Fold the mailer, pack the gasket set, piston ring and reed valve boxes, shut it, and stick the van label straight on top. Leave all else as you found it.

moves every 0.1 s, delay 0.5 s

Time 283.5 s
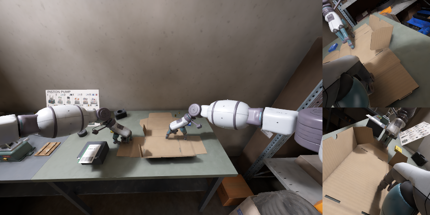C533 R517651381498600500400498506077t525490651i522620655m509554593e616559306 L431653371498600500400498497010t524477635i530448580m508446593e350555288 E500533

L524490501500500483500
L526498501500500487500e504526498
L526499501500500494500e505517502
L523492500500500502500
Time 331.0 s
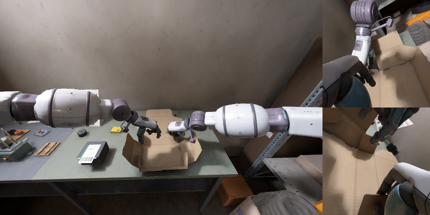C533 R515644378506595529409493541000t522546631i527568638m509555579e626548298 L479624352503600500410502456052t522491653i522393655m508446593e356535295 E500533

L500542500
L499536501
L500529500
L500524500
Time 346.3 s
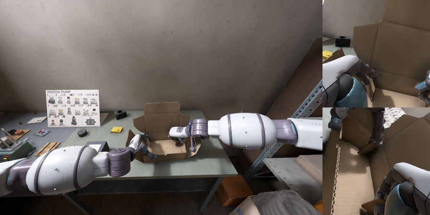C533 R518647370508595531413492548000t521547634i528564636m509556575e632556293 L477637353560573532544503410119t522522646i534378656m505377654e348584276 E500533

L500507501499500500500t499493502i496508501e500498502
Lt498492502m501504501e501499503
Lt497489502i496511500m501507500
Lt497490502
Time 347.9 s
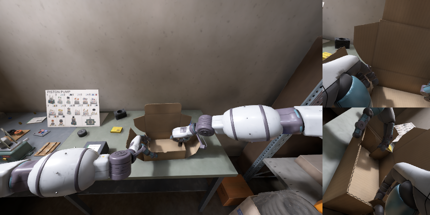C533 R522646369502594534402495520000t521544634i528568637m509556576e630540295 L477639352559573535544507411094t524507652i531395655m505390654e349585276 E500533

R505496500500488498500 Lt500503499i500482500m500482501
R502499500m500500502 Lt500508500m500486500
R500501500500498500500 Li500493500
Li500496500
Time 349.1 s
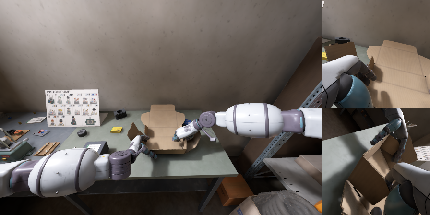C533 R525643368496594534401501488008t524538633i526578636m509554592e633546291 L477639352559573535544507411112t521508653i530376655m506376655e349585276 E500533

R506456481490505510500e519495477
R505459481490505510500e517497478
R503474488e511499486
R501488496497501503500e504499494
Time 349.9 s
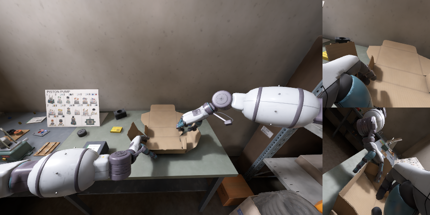C533 R527610359482596520402484490008t524538633i526578636m509554592e643540280 L477639352559573535544508411112t521508653i530376655m506376655e348585276 E500533

Rt500496505i499506508m500500507
Rt500481517i499523518m498507529
Rt501462520i501541518m497537554
Rt500459513i504539509m499565552
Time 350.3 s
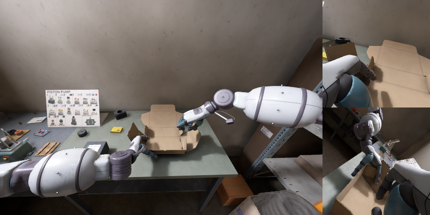C533 R527612359482596519402483490008t524538633i526578636m509554592e643541280 L477640352559573535544507411112t521508653i530376655m506376655e349586276 E500533

Rt499467503i502524500m503564533
Rt497483498i502511498m498539508
Rt497492498m499520500
Rm498511500
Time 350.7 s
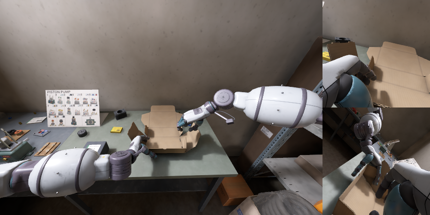C533 R527611359482596519402483490041t525520650i528605654m507558622e643541280 L477640352559573535544507411112t521508653i530376655m506376655e349585276 E500533

hold
R508500500500504502500t500508501i500493501m499492500
R521499501499511504500t500512502i500490501m500488500
R534498501498517506500t500514501i500488501m500489500
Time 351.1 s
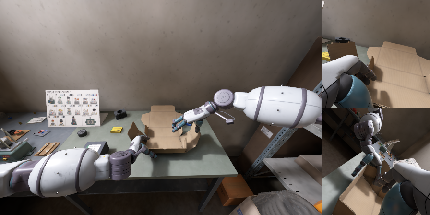C533 R527611359482596519402483490119t522487652i530629654m507624654e643541280 L477640352559573535544507411112t521508653i530376655m506376655e349585276 E500533

R538497501498519508500t500512500i500489500m500491500e524503461
R538498501498519508500t500511500i500489500m500491500e522503461
R537500501498519508500t500510500i500489500m500490500e520504461
R537504502500517509500t500506500i500495500m500489500e518510461
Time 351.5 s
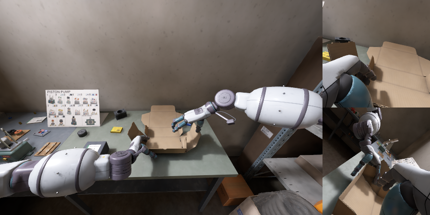C533 R531611359481596520402481496109t522493653i530623655m506622655e646541276 L477640352559573535544507411112t521508653i530376655m506376655e349585276 E500533

R538512502502515512500t500504500i500495500m500495500e517517460
R535518503504511513500t500503500i500496500m500495500e513522466
R528521503505506513500t500508500i500494500m500498500e508522476
R520521504506502511500t499500500i500499500m500499500
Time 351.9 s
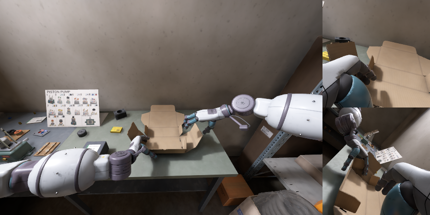C533 R545610360476594523407471522082t522508653i530609655m506611655e654542261 L477639352559573535544507411112t521508653i530376655m506376655e348585276 E500533

R515520504506501510500t500502500i500498500m500498500
R511516503505501507500t500498500i500501500m500499500
R508510502503501505500e500519493
R506507501503500504500m500501500e500517493
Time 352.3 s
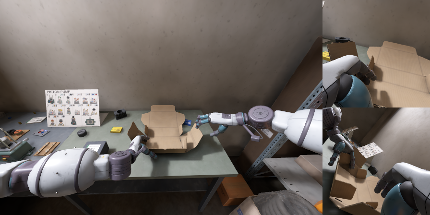C533 R558615361464588531418455535070t522513653i530603655m506604655e659550247 L477639352559573535544507411112t521508653i530376655m506376655e348585276 E500533

R504508500502500504500e499520494
R504508501503500503500e499521493
R505508502502500503500e498524493
R506508502502500503500e498523492
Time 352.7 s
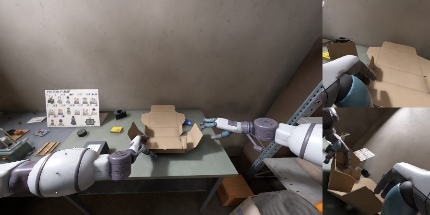C533 R563621363456582537424444533068t521514653i530603655m506602655e660557243 L477639352559573535544507411112t521508653i530376655m506376655e349585276 E500533

R505508501502500504500e497522493
R505508501503500504500e497522492
R505506501502500503500e497519494
Re499510496
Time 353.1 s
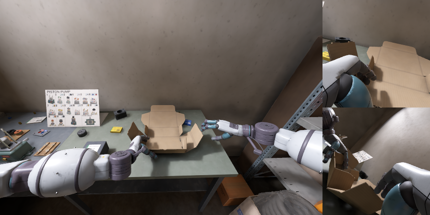C533 R565624363452578539427439531069t521513653i530603655m506603655e660566240 L477639352559573535544507411112t521508653i530376655m506376655e349585276 E500533

R500501500
R499500500
hold
hold
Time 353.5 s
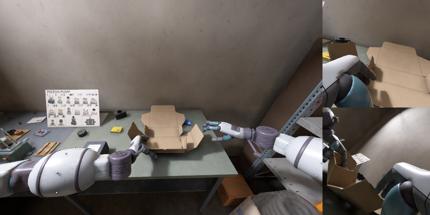C533 R567627364448575541430435529069t521513653i530603655m506603655e659574238 L477639352559573535544507411112t521508653i530376655m506376655e349585276 E500533

hold
R500500499
R500499499
R500499499
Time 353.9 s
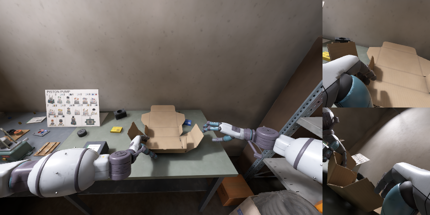C533 R567627364448574542430435529069t521513653i530603655m506603655e659575237 L477639352559573535544507411112t521508653i530376655m506376655e349585276 E500533

hold
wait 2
R501480501e502496496
R499461503499500498500e502494497
R489457510497498494500e498495511
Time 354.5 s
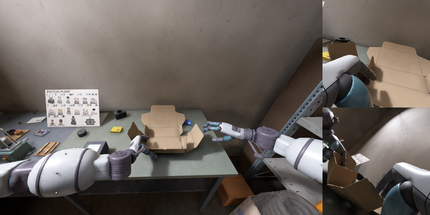C533 R567626363448574542430435529069t521513653i530603655m506603655e659575237 L477639352559573535544507411112t521508653i530376655m506376655e349585276 E500533

R477470518494496490500e491501531
R468479525492494487500e484507546
R465484528490494486500e479510553
R464486528490495485500e474507558
R465487527491495485500e472500559
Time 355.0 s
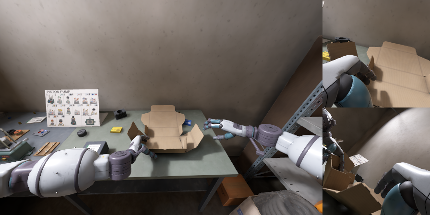C533 R567617364449576541429436529069t521513653i530603655m506603655e659573238 L477639352559573535544507411112t521508653i530376655m506376655e348585276 E500533

R476489519494497489500
R489495508
hold
hold
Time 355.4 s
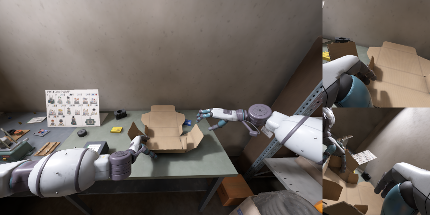C533 R555609373461588528417453529070t521513653i530603655m506603655e651576258 L477639352559573535544507411112t521508653i530376655m506376655e349585276 E500533

hold
hold
hold
R498501500
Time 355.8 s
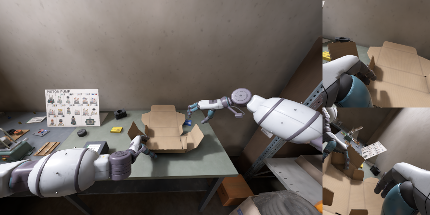C533 R547606379471594519410467529070t521513653i530603655m506603655e646575268 L477639352559573535544507411112t521508653i530376655m506376655e349585275 E500533

hold
R499501500
hold
hold
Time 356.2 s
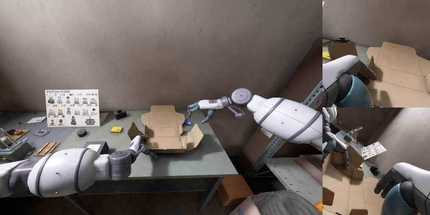C533 R547606379471594520410466529070t521513653i530603655m506603655e646575268 L477639352559573535544507411112t521508653i530376655m506376655e349585276 E500533

hold
Ri500501500m500499500
Rt500495501i499506501m500489496
Rt500486501i496516501m500472482
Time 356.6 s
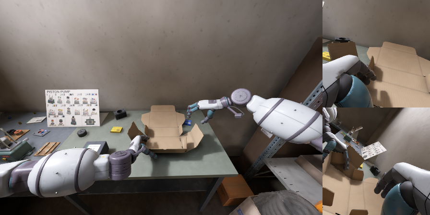C533 R547607379471594520410466529070t521513653i530603655m506603655e646575269 L477639352559573535544507411112t521508653i530376655m506376655e349585276 E500533

Rt500478499i493521499m502455455
Rt500479498i493518497m502464448
Ri496511497m502481463
Rt500494499
Rm500499493
Rm500500495
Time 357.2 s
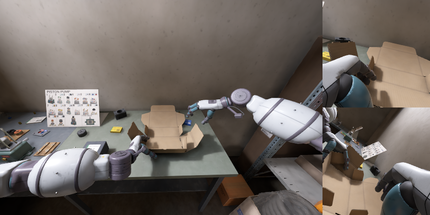C533 R547607379471594520411466529075t521500654i526619656m506573635e646575269 L477639352559573535544507411112t521508653i530376655m506376655e349585276 E500533

R499500501500499500500t500502501i499492502m500500496
R491502507498494496500t500505501i499488502
R481505516496489492500t500509501i500486501
R472507522494485490500t500511501i500488500
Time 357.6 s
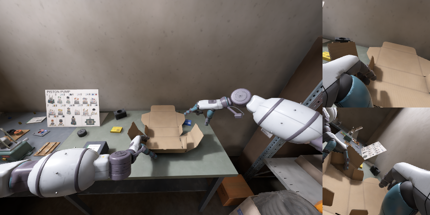C533 R547607379471594520411466529085t521487652i522630653m508554597e646575269 L477639352559573535544507411112t521508653i530376655m506376655e349585276 E500533

R471508523494485489500t500511501i500490500
R472507522494485489500t500507499i500490500e456491551
R474507520494485489500t500504498i500489494
R478517517495487490500t500506499i501489488
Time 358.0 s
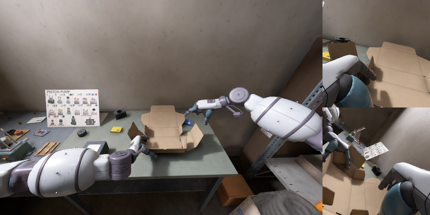C533 R543607382474595516407471523075t521491653i521618655m508554593e640576276 L477639352559573535544507411112t521508653i530376655m506376655e348585276 E500533

R483530512497491492500t500508500i502490484
R491526507499495496500t500509499i503491487
R497511503500498498500t501510493i502491492
Rt502512485i501497497
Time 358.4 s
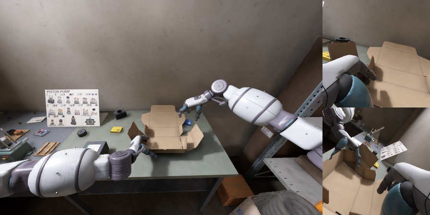C533 R533611390486599503401486504056t521502653i521603653m508554593e623574296 L477639352559573535544507411112t521508653i530376655m506376655e349585276 E500533

Rt502511482i500498499
Rt501509487i500498500
Rt501509493
Rt500502502i501495499m500500499
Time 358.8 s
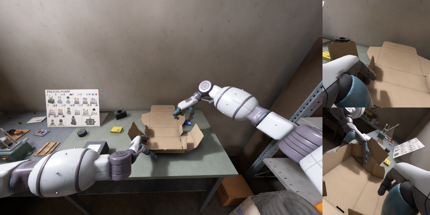C533 R529620393493600499400493495039t522513652i525590636m508554593e614576303 L477640352559573535544507411112t521508653i530376655m506376655e349585275 E500533

R501500500t500496501i500499500
R502500500t500498499
Rt501501497
Rt500503498
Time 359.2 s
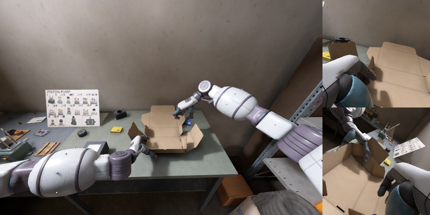C533 R529619393493600499400493495024t524526634i525587635m508554593e614576303 L477639352559573535544507411112t521508653i530376655m506376655e349585276 E500533

Rt500504499m500500501
Rt500506499i501495498m500500499
R500505500t500502500i500501500m500500501
R499516501i500501500
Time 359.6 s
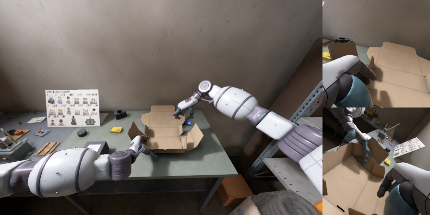C533 R529620393493600499400493495024t524526634i525586635m508554592e614576303 L477639352559573535544507411112t521508653i530376655m506376655e349585276 E500533

R499526501m500500501
R500530501e498510498
R500530501e498509498
R500529500
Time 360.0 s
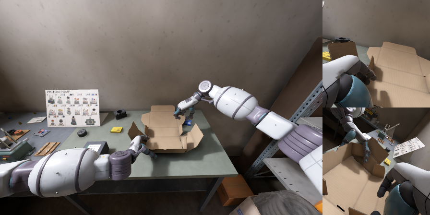C533 R529620393493600500400493495017t524531633i526583634m508554592e614576303 L477639352559573535544507411112t521508653i530376655m506376655e349585276 E500533

R499530500
R500530501
R499524501
R499513500
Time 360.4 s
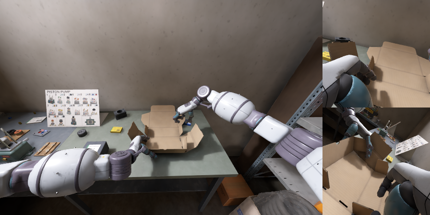C533 R529631394493600499400493495020t524530633i525586635m508554593e613580302 L477639352559573535544507411112t521508653i530376655m506376655e349585276 E500533

R500503500
hold
hold
hold
